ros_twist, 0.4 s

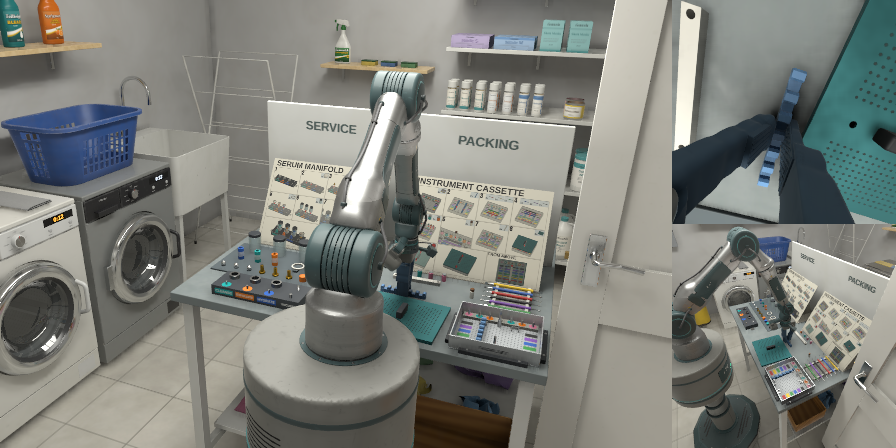R 471 256 13, 1 1 -100, -87 -50 -1, 11. Base. Camera -596 -723 786, 59 71 -37, 77 -63 2

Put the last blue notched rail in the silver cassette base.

twist: {linear: {x: 0.004, y: -0.034, z: 0.115}, angular: {x: 0.00, y: 0.01, z: -0.17}}
gripper: {position: 0.008}
cmd_vel: {linear: {x: 0.000, y: 0.000}, angular: {z: 0.000}}
